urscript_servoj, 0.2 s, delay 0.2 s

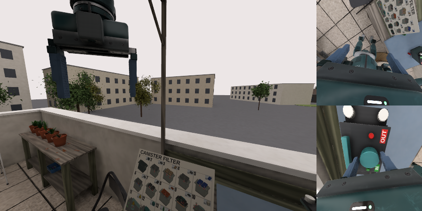R joints 84 107 -81 63 -90 94 73, 182 -751 218, 0 0 -100, -89 45 1, 62. L joints 165 -3 -134 56 -10 111 -138, 352 20 607, 0 0 -100, 0 -100 0, 110. Torso joints 479. Base. Camera 118 -27 608, 95 -29 -14, -29 -96 0
servoj([1.4669, 1.8664, -1.4076, 1.1054, -1.5723, 1.6474, 1.2810]) # right
rq_move(111) # right
servoj([2.8741, -0.0502, -2.3447, 0.9744, -0.1675, 1.9368, -2.4161]) # left
rq_move(0) # left
set_torso([0.479])
set_base([0.000, 0.000, 0.0000])

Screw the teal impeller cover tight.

servoj([1.4510, 1.8677, -1.3971, 1.1101, -1.5673, 1.6430, 0.3986]) # right
servoj([2.8720, -0.0526, -2.3448, 0.9664, -0.1676, 1.9417, -2.4169]) # left
set_torso([0.478])
set_base([0.000, 0.000, 0.0002])
